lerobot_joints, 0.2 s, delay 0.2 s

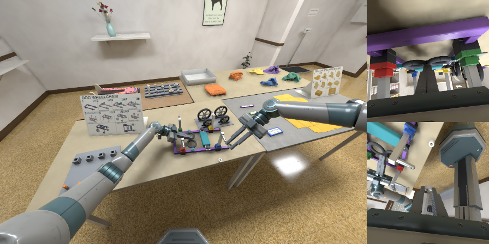R joints 96 57 -118 97 -36 64 74, 513 -239 201, -31 68 -66, -87 -48 -8, 20. L joints 39 14 -40 66 -91 61 -70, 692 -48 43, 10 -87 -48, 99 12 0, 0. Torso joints 806. Base. Head 0 43. Camera 138 -2 710, 73 0 -68, 0 -100 0
{"right_j1.pos": 96.0, "right_j2.pos": 57.0, "right_j3.pos": -117.9, "right_j4.pos": 96.8, "right_j5.pos": -35.8, "right_j6.pos": 64.4, "right_j7.pos": 74.4, "right_grip.pos": 16, "left_j1.pos": 39.3, "left_j2.pos": 13.8, "left_j3.pos": -39.7, "left_j4.pos": 66.3, "left_j5.pos": -91.3, "left_j6.pos": 60.9, "left_j7.pos": -69.7, "left_grip.pos": 0, "t1.pos": 805.5, "forward.pos": 0.0, "left.pos": 0.0, "turn_left.pos": 0.0, "pan.pos": -0.1, "tilt.pos": 42.8}

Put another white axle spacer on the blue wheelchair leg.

{"right_j1.pos": 98.3, "right_j2.pos": 65.2, "right_j3.pos": -116.7, "right_j4.pos": 112.1, "right_j5.pos": -55.9, "right_j6.pos": 45.9, "right_j7.pos": 66.4, "right_grip.pos": 0, "left_j1.pos": 39.4, "left_j2.pos": 13.6, "left_j3.pos": -40.0, "left_j4.pos": 65.5, "left_j5.pos": -91.7, "left_j6.pos": 60.7, "left_j7.pos": -69.8, "left_grip.pos": 4, "t1.pos": 805.3, "forward.pos": -0.1, "left.pos": -0.1, "turn_left.pos": 0.0, "pan.pos": -0.1, "tilt.pos": 42.8}
